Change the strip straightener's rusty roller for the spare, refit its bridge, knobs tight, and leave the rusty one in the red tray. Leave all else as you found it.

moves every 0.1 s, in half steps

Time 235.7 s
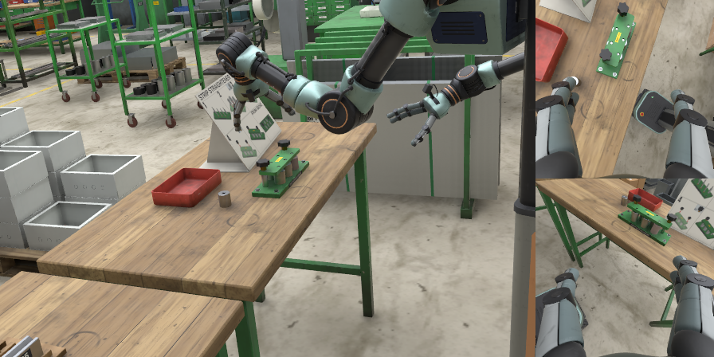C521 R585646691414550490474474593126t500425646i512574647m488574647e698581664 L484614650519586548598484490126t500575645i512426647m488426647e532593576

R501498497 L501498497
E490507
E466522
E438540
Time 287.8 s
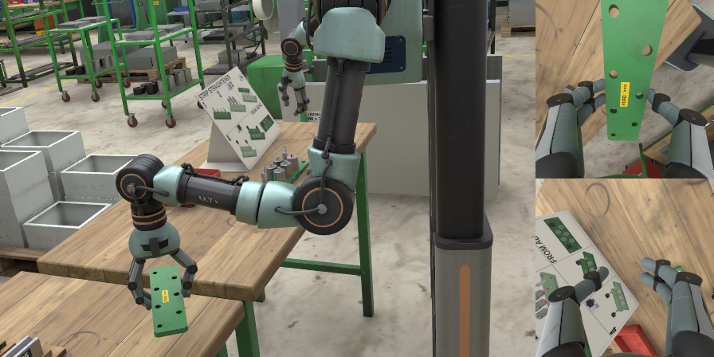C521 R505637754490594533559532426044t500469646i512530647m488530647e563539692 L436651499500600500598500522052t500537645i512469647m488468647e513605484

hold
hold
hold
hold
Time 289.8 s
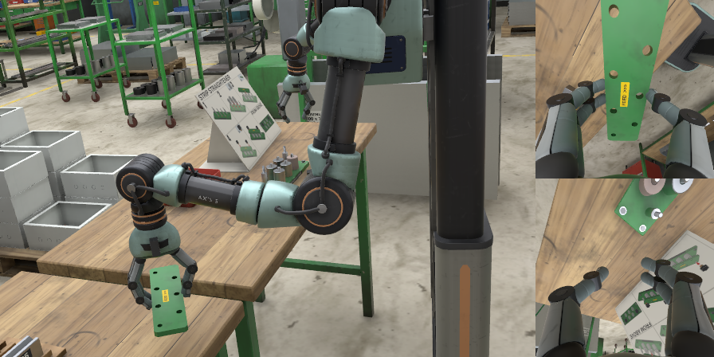C521 R507642741489599511403492477044t500469646i512530647m488530647e564541692 L436651499500600500598500522052t500537645i512469647m488468647e513605484

R497500472475602513500
R497500472476604510500
R497498473477604506500
R497500472476604504500
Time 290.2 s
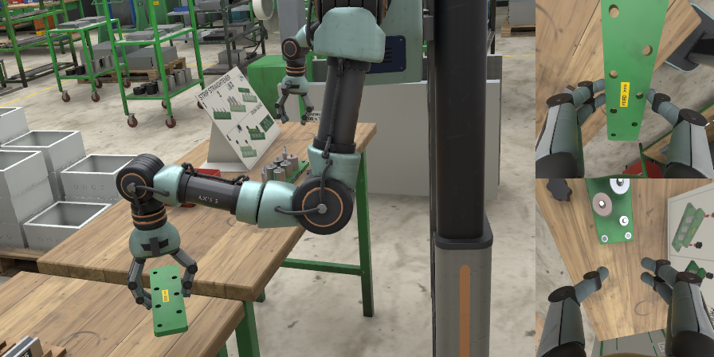C521 R505643736488599502414489550044t500469646i512530647m488530647e565544691 L436651499500600500598500522052t500537645i512469647m488468647e513605484

R499500473475602502500
R497500472477602499500
R497500472476604497500
R497500472475604496500
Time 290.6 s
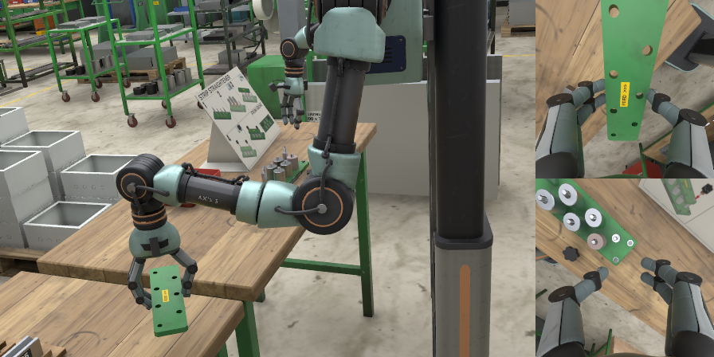C521 R504644730488599494470502595044t500469646i512530647m488530647e565546690 L436651499500600500598500522052t500537645i512469647m488468647e513605484

R497502473475602494500
R497500473476604491500
R497500472475604489500
R497500472475602487500
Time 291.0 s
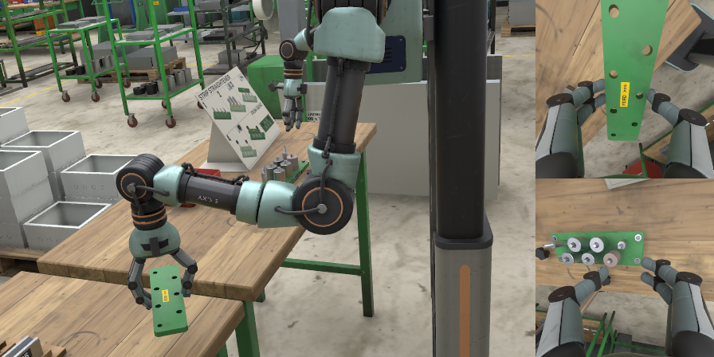C521 R503644725487598487534517593044t500469646i512530647m488530647e566549689 L436651499500600500598500522052t500537645i512469647m488468647e513605484

R497500473474600485500
R497500473475600483500
R497502472474602479500
R497502472475600477500
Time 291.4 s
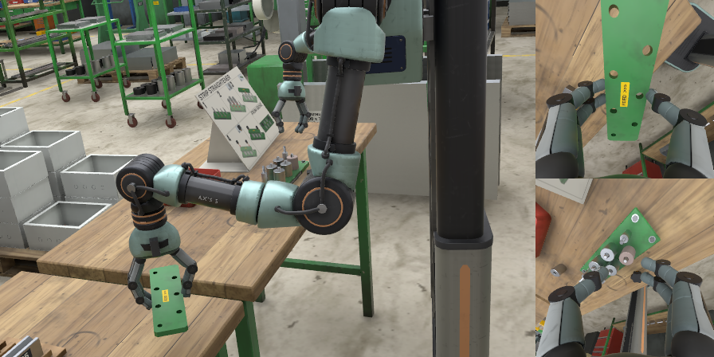C521 R501645719487596477592521535044t500469646i512530647m488530647e565553688 L436651499500600500598500522052t500537645i512469647m488468647e513605484

R495504472475598477500
R496514474475596475500
R498528475477588476500
R501540483484564482500
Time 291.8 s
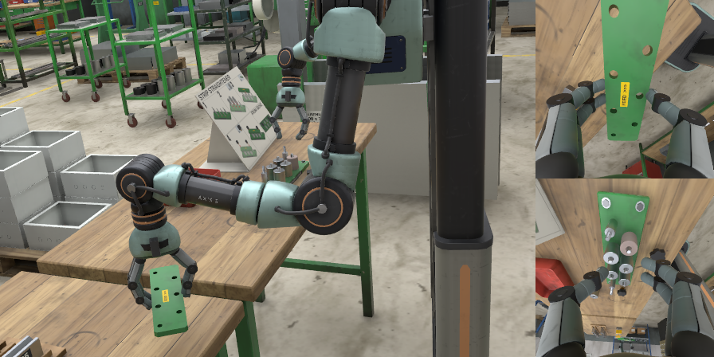C521 R500650714486594470595504469044t500469646i512530647m488530647e564560685 L436651499500600500598500522052t500537645i512469647m488468647e513605484

R501542489490536489500
R502528493496514495500
hold
R504498499
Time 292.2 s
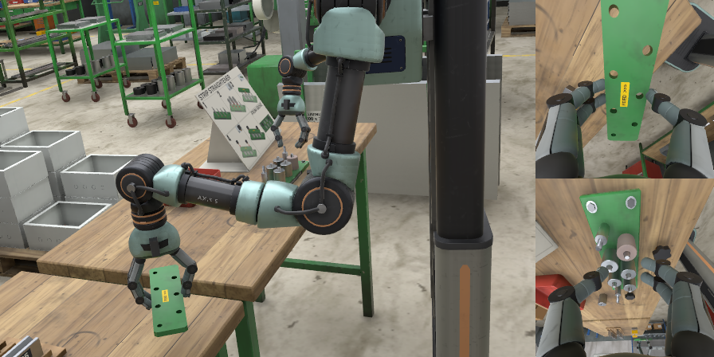C521 R500655713486594468591500459044t500469646i512530647m488530647e562567682 L435651499500600500598500522052t500537645i512469647m488468647e513605484

hold
Li500523494m500525492
R502498499
hold
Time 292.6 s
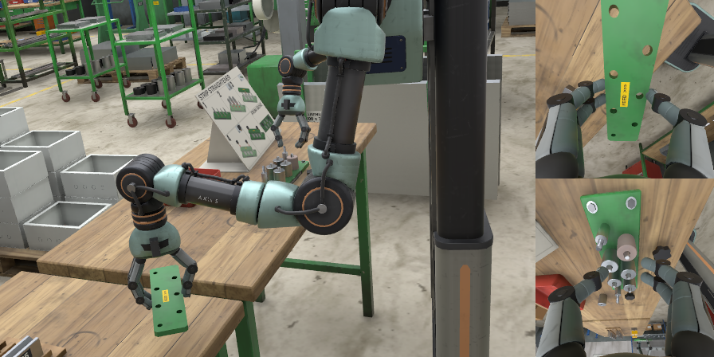C521 R500655713486594469591500460044t500469646i512530647m488530647e562567682 L436651499500600500598500522052t500537645i512469647m488468647e513605484

hold
hold
hold
R505496496
R507494496
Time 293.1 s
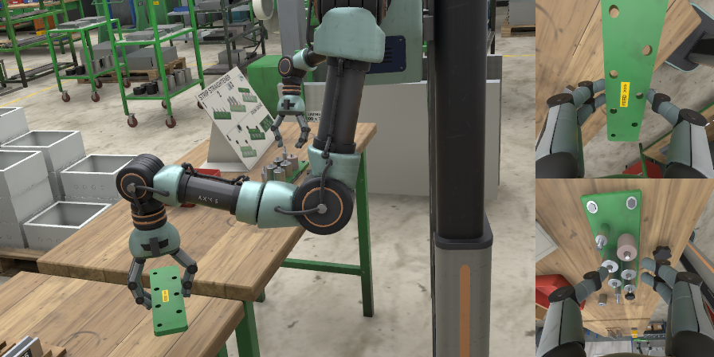C521 R500655713486594469591500460044t500469646i512530647m488530647e562567682 L436651499500600500598500522052t500537645i512469647m488468647e513605484

hold
hold
hold
R505512496500502500500
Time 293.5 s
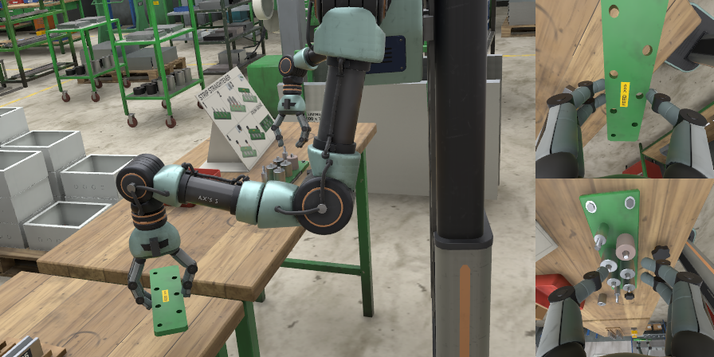C521 R500655713486594469591500459044t500469646i512530647m488530647e562567683 L436651499500600500598500522052t500537645i512469647m488468647e513605484

R509528495
R509542495
R506546498
R503546497
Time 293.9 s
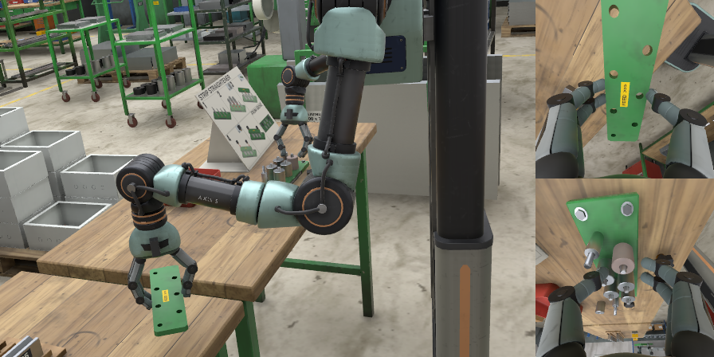C521 R501664713486594468591500459044t500469646i512530647m488530647e559573679 L436651499500600500598500522052t500537645i512469647m488468647e513605484

R501536497
R501520497
R502506499
hold
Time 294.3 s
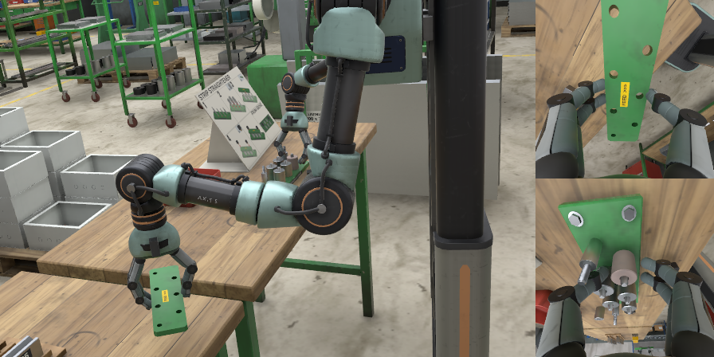C521 R501668713486594469591500459044t500469646i512530647m488530647e555576677 L435651499500600500598500522052t500537645i512469647m488468647e513605484

hold
Rt500504500i500496500m500496500
Rt500505500i500495500m500495500
Rt500505500i500495500m500495500
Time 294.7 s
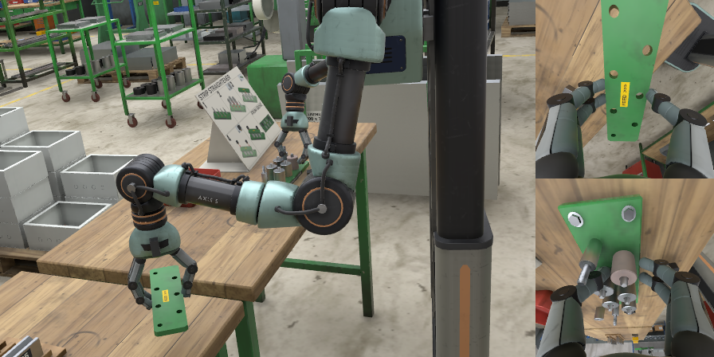C521 R501668713486594469591500459037t500472646i512527647m488527647e555576677 L436651499500600500598500522052t500537645i512469647m488468647e513605484

Rt500505500i500495500m500495500
Rt500505500i500495500m500495500
Rt500500499i500495500m500495500
Rt500499500i500495500m500495500
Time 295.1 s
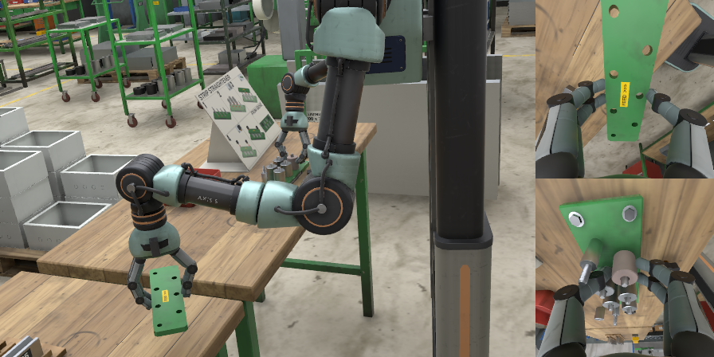C521 R501668713486594469591500459030t500474646i512522647m488522647e555576677 L435651499500600500598500522052t500537645i512469647m488468647e513605484

Ri500495500m500495500
Rt500502500i500499500m500499500
Rt500510497i500496498m500496498
Rt500517494i500491496m500491496
